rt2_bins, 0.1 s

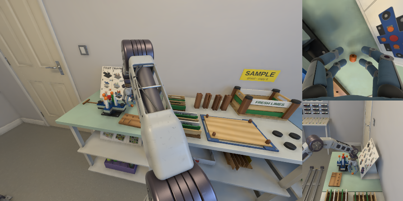R 893 -378 35, 4 0 -100, -7 -100 0, 43, tips 18 -29 146, 18 30 146, -18 24 147, -18 -24 147. Base. Head -52 31. Camera 295 119 511, 52 -68 -51, -79 -61 0

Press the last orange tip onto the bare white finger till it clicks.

0 127 129 131 125 110 126 169 128 128 128 128 128 128 128 128 128 128 128 128 128 128 128 128 128
